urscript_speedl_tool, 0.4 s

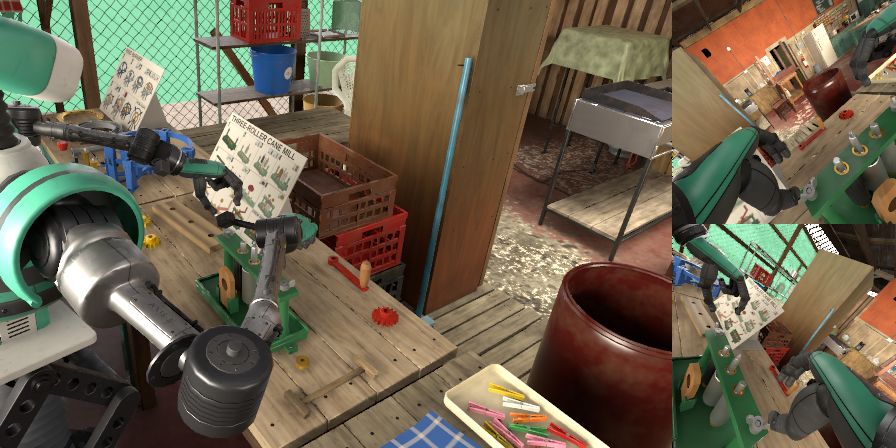R -53 610 941, -1 94 34, 22 -33 92, 42, tips 15 18 124, 24 75 126, 6 75 125, -10 40 66, -22 39 59. L -214 611 1133, 35 94 5, -86 34 -37, 41, tips 15 -18 125, 24 -75 126, 6 -75 125, -10 -40 66, -21 -39 60. Base. Camera 840, 4 49 87, 100 -8 0

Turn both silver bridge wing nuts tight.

speedl(in_tool([-0.002, -0.014, -0.004, 0.00, 0.00, 0.00]), a=5) # right
rq_move(144) # right
set_thumb([0.000, 0.000, 0.000]) # right
set_index([0.000, 0.000, 0.000]) # right
set_middle([0.000, 0.000, 0.000]) # right
set_ring([0.000, 0.000, 0.000]) # right
set_little([0.000, 0.000, 0.000]) # right
speedl(in_tool([0.000, 0.000, 0.000, 0.00, 0.00, 0.00]), a=5) # left
rq_move(144) # left
set_thumb([0.000, 0.000, 0.000]) # left
set_index([0.000, 0.000, 0.000]) # left
set_middle([0.000, 0.000, 0.000]) # left
set_ring([0.000, 0.000, 0.000]) # left
set_little([0.000, 0.000, 0.000]) # left
set_base([0.000, 0.000, 0.000])
